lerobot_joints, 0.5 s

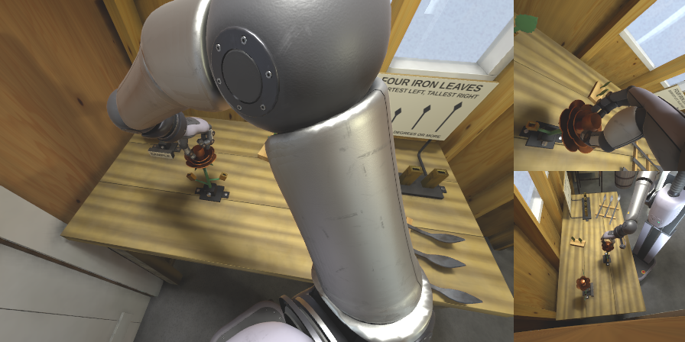R joints 155 -6 21 101 -46 -62 113, 492 -99 1062, -1 1 -100, 41 -91 -1, 30, tips 12 18 104, 20 61 106, 5 61 105, -9 34 56. Torso joints 778. Base. Head -31 53. Camera 115 -38 1443, 52 -31 -80, -51 -86 0
{"j1.pos": 155.1, "j2.pos": -6.4, "j3.pos": 20.9, "j4.pos": 101.1, "j5.pos": -46.5, "j6.pos": -61.5, "j7.pos": 113.4, "grip.pos": 37, "thumb_x.pos": 12.1, "thumb_y.pos": 18.2, "thumb_z.pos": 104.3, "index_x.pos": 19.5, "index_y.pos": 60.9, "index_z.pos": 105.6, "middle_x.pos": 5.2, "middle_y.pos": 60.6, "middle_z.pos": 105.3, "ring_x.pos": -8.7, "ring_y.pos": 34.2, "ring_z.pos": 55.6, "t1.pos": 778.0, "forward.pos": 0.0, "left.pos": 0.0, "turn_left.pos": 0.0, "pan.pos": -30.6, "tilt.pos": 52.7}

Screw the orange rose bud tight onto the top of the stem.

{"j1.pos": 160.0, "j2.pos": 23.6, "j3.pos": 22.2, "j4.pos": 119.0, "j5.pos": -74.9, "j6.pos": -27.9, "j7.pos": 60.8, "grip.pos": 37, "thumb_x.pos": 11.6, "thumb_y.pos": 18.1, "thumb_z.pos": 104.4, "index_x.pos": 19.3, "index_y.pos": 61.1, "index_z.pos": 105.6, "middle_x.pos": 5.2, "middle_y.pos": 60.5, "middle_z.pos": 104.6, "ring_x.pos": -8.7, "ring_y.pos": 34.3, "ring_z.pos": 55.3, "t1.pos": 778.4, "forward.pos": -0.1, "left.pos": 0.0, "turn_left.pos": 0.0, "pan.pos": -30.6, "tilt.pos": 52.6}
